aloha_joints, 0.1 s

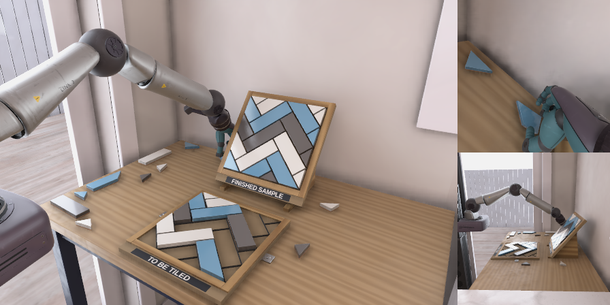R joints 3 71 -20 50 45 28 -35, 794 -123 25, 0 0 -100, 100 -6 0, 30, tips 16 16 107, 16 78 108, 6 44 74, -10 40 66, -21 39 60. Torso joints 734. Base. Camera -192 -581 501, 84 38 -40, 41 -91 0
[0.061, 1.244, -0.355, 0.879, 0.793, 0.482, -0.615, 0.31, 0.016, 0.016, 0.107, 0.016, 0.078, 0.108, 0.006, 0.044, 0.074, -0.010, 0.040, 0.066, -0.021, 0.039, 0.060, 0.734, 0.000, 0.000, 0.000]

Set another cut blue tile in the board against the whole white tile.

[0.068, 1.269, -0.340, 0.871, 0.797, 0.461, -0.627, 0.31, 0.015, 0.017, 0.107, 0.016, 0.078, 0.108, 0.006, 0.044, 0.074, -0.010, 0.040, 0.066, -0.021, 0.039, 0.060, 0.734, 0.000, 0.000, 0.000]
